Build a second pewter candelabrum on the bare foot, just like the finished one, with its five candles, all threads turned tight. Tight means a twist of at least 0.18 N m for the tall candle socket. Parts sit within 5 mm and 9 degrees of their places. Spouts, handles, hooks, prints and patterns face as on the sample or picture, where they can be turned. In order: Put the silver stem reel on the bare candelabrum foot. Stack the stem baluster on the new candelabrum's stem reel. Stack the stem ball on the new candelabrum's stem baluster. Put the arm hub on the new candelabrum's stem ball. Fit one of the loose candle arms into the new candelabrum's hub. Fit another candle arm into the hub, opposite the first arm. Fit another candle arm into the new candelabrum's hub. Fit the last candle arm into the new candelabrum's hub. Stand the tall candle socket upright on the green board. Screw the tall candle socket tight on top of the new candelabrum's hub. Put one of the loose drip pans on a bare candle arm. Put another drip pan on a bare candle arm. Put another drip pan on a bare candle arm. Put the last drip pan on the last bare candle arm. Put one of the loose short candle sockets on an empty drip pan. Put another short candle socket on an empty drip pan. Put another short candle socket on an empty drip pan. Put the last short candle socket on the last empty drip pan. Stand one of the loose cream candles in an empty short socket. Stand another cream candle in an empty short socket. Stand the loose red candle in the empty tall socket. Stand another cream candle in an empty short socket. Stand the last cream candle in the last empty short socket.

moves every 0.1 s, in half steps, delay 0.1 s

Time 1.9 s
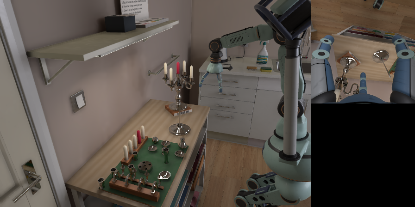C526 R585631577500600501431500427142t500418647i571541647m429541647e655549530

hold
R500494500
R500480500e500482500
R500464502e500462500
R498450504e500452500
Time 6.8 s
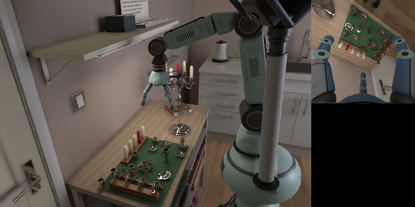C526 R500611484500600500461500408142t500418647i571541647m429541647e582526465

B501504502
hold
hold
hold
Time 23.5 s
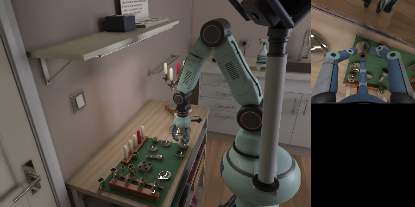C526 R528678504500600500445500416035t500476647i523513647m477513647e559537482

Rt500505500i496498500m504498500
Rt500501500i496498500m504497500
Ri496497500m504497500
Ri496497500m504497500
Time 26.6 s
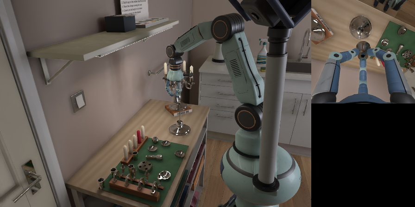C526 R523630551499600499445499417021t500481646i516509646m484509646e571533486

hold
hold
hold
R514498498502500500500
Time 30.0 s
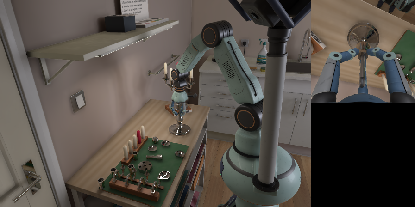C526 R530663552500600502445502417023t500480647i516509646m483509646e564541498

Rt500494500i506503500m495503500
Rt500494499m495504499
Rt500497500m496503500
R496500500t500496500i505503500m495503500
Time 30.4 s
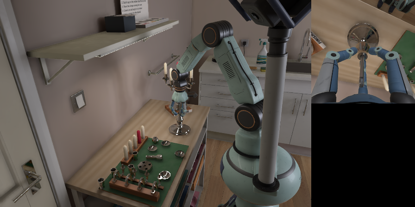C526 R530663552501600502445502417034t500474647i521512646m479512646e564541498

R482500502t500491500i509505500m492505500
R465500504
R451500504m495503500
R445500503
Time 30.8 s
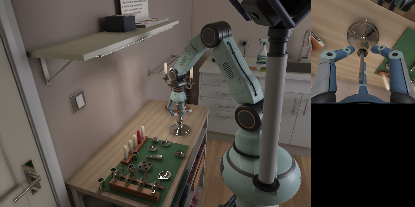C526 R526663552501600502445502417051t500466647i529516646m471516646e562542499

R450500496
R458502485500498502500
R456504464498496504500
R454508444496496503500
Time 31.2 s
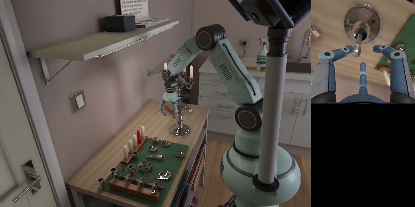C526 R515663551500600502446502416056t500464646i531518646m470518646e557544499

R450516427498494502500
R448526417498494502500
R448532415498494502500
R450538417498494500500
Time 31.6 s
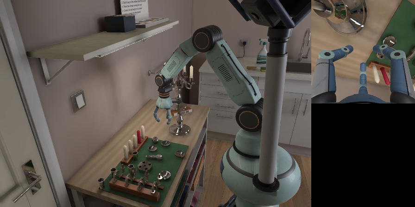C526 R505667536499600500449499414056t500464646i531518646m470518646e552545494

R454540432500496500500
R458538448502496500500
R464530465
R470522480500498500500
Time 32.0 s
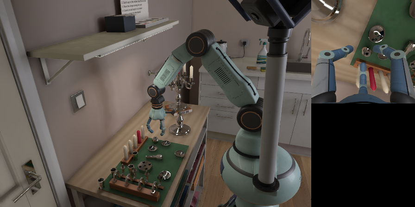C526 R494675521499600500452500412056t500464646i531518646m470518646e544548489

R483512492
hold
hold
hold
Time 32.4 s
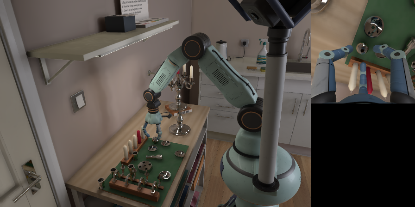C526 R490678518500600500453500412056t500464646i531518646m470518646e541551489

hold
R502522500t500505500i496498500m504498500
R504542500
R502546500i496498500
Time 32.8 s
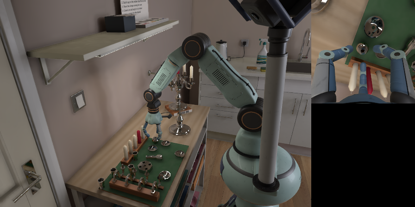C526 R491680518499600500453500412054t500465646i531518646m470517646e540552489

R500536500t500505500i496498500m504498500
R500520500i496498500m503498500
Rt500505500i496498500m503498500
Rt500505500i496498500m503498500
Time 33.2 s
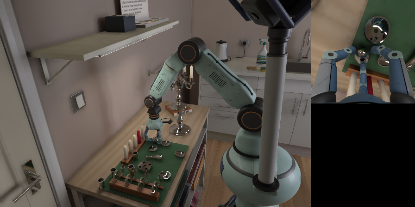C526 R491688518500600500453500412043t500472646i526515646m475515646e537556491

Rt500505500i496498500m503498500
Rt500499500i496498500m504498500
Ri496497500m499500500
Rt500504499i496498499m504498499
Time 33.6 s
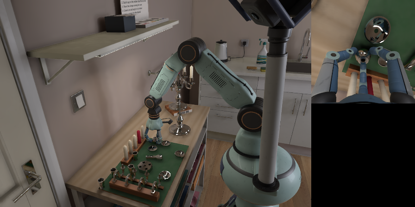C526 R491688518499600500453500412036t500474647i522513647m477513647e537556491

Rt500511497i490494496m510494496
Rt500512496i489494494m513493495
hold
Rt500509497
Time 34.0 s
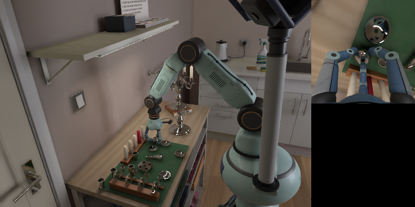C526 R491688518499600500453500412033t500476646i520512646m478513646e537556491

hold
hold
hold
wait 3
R502486500
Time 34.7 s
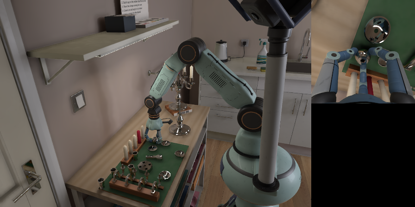C526 R491688518499600500453500412033t500477647i520512646m478513646e537556491

R504470502
R515456508498500500500
R526446515
R539432525496500501500t500510496i488494495m514493494
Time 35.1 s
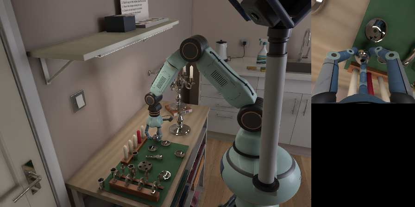C526 R492682519500600500453500412033t500476647i520512646m478513646e540553491

R550422534496500501500t500512495i486493494m515492493
R553416541t500513494i485492493m517491492
R555414545498500500500
R556416549
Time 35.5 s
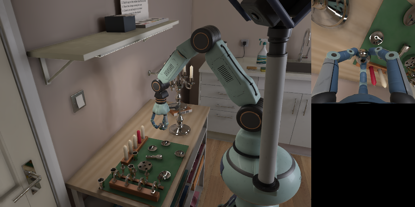C526 R502666526498600498453497412032t500477646i520512646m478513646e552543489

R556418553
R553420559502500498500
R553428561
R549444560502500498500
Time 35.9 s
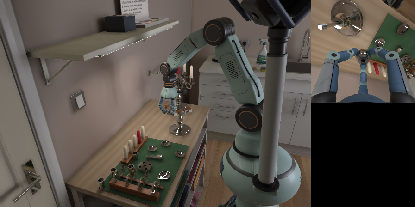C526 R514648538498600497453497412032t500477646i520512646m478514646e564536488

R543458558504500499500
R535476545
R526488533502500498500
R514498518
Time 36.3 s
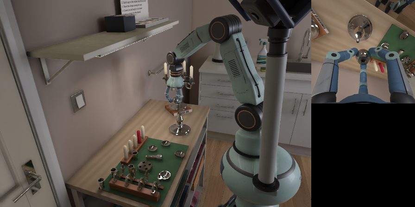C526 R524639549499600499453499412032t500477646i520512646m478514646e570534489

R505500505
R500500500502500498500
Ri484493493
hold
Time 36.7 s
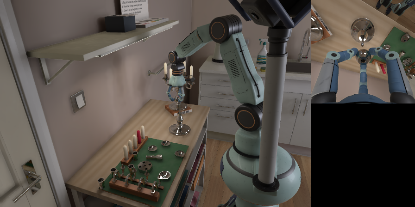C526 R526639552500600500453500412032t500477646i520512646m478514646e570534489

R502498500
R514500500
R524502501502500500500
R522506503
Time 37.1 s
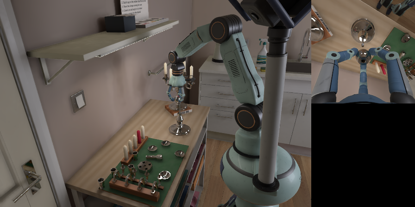C526 R527639552500600500453500412032t500478646i520513646m478514646e570534489

R512510501502500502500
R504512500
R502510500
R500510500m518491491
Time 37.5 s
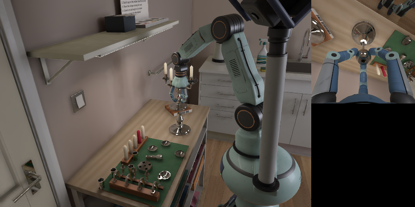C526 R530641552499600502453501412032t500478646i520513646m478514646e571534489

R500512500
R500522500
R500532500t500511495m517491492
R500542498
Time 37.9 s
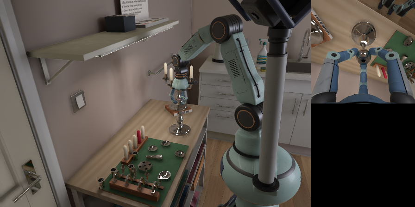C526 R530645552499600502453501412032t500478646i520513646m479514646e570535490

R500548498
R500542500
R500532500
R500522498
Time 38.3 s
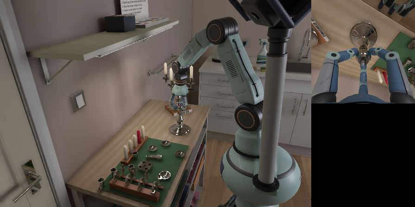C526 R530654552499600502453501412032t500478646i520513646m478514646e568537494

R502514498
R502510500
R500510500
hold
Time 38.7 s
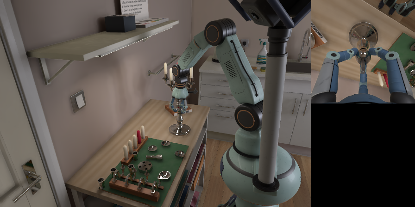C526 R530658552499600502453501412032t500477646i520512646m478514646e566539496

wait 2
Rt500509496i488495495m514494494
Rt500503499i496498499m505498499
R500498500t500499500i501500500m499500500
Rt500497500i503502500m497501500
Rt500495500i504503500m496502500
Rt500492500i507504500m494503500
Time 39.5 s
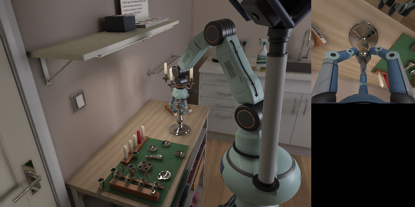C526 R530659552499600502453501412036t500475646i522513646m476515647e566539496

hold
Ri504501500m497501500
R500498500t500494500i505502500m496502500
R492484499t500483500i514508500m486507500
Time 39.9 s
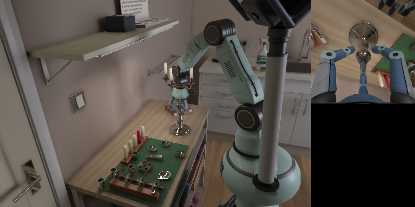C526 R530659552499600502453501412050t500468646i528517646m471517647e566539496

R484470498t500481500i516509500m484509500
R476456499
R472450499i507504500
R472454499
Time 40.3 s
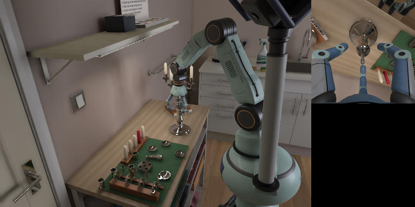C526 R527653552499600502453501412083t500450646i542524647m457525647e567537494

R476464495
R476478481
R470494466
R464508447498502502500
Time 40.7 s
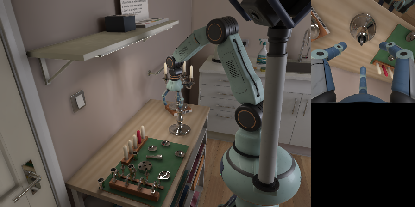C526 R521645550499600502453501412088t500448646i545526647m455526647e567536491

R458516432498502504500
R453522422500502504500
R452526415500502504500
R452528412498502502500
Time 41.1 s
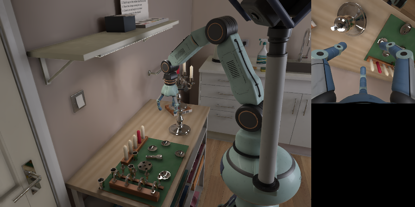C526 R512648536497600501451500413088t500448646i545526647m455526647e565535486

R452530412498502502500
R454532414498504502500
R456534412
R458536412498502502500
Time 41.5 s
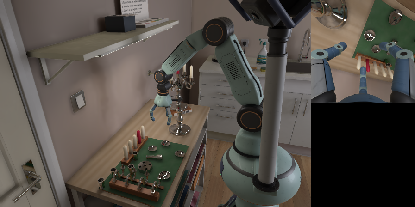C526 R502654517496600501450499414088t500448646i545526647m455526647e560535480

R456536412
R458536412498502500500
R460538413
R460540413500502500500
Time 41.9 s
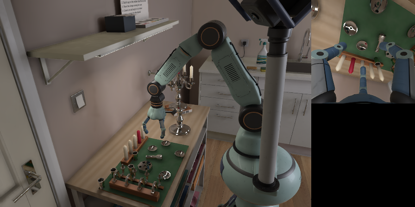C526 R493662498496600500448498414088t500448646i545526647m455526647e553538475

R460540414500504498500
R462542415
R464544419498502498500
R470542430498502498500
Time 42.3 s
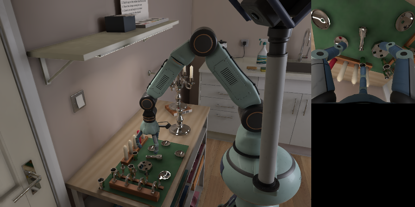C526 R484671478498600501446499416088t500448646i545526647m455526647e543543469

R475538442498502498500
R483532460
R487524472500500500500
R494512485500500500500
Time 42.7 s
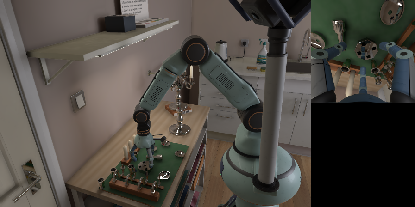C526 R479680466500600500445500416088t500448646i545526647m455526647e534550464

hold
hold
hold
hold
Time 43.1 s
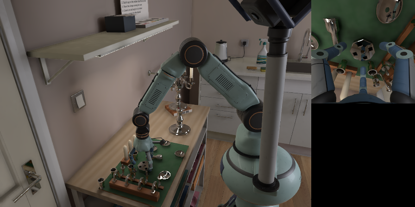C526 R478681464500600500445500416088t500448646i545526647m455526647e533551463

R500516500t500505500i496498500m504498500
R498530502
R498532502t500505500i496498500m504497500
R500526500t500505500i496497500m504497500
